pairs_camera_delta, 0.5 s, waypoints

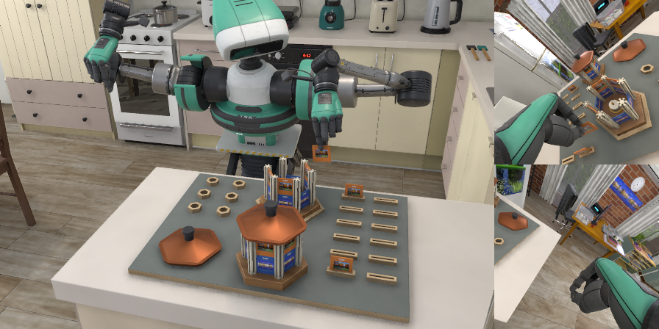R -389 -220 1356, 3 88 47, -38 44 -81, 0, tips 13 40 123, 19 51 125, 6 44 68, -10 41 60, -21 40 55. L 193 -51 1244, 10 93 36, 17 -37 91, 0, tips 15 -39 125, 17 -52 126, 6 -44 65, -10 -41 58, -22 -41 53. Base. Camera 718, -3 -88 -47

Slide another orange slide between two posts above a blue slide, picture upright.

R: position x=+0 y=+1 z=+1 thumb thumb_x=+1 thumb_y=+3 thumb_z=+0 index index_x=+0 index_y=-2 index_z=-1 middle middle_x=+0 middle_y=+0 middle_z=+0 ring ring_x=+0 ring_y=+0 ring_z=+0 little little_x=+0 little_y=+0 little_z=+0 | L: position x=-77 y=-19 z=-10 rotation rx=-0.3 ry=+2.7 rz=-1.8 thumb thumb_x=+1 thumb_y=-9 thumb_z=-3 index index_x=+1 index_y=+7 index_z=-2 middle middle_x=+0 middle_y=+0 middle_z=+0 ring ring_x=+0 ring_y=+0 ring_z=+0 little little_x=+0 little_y=+0 little_z=+0 | base forward=+0 left=+1 turn_left=+0.0
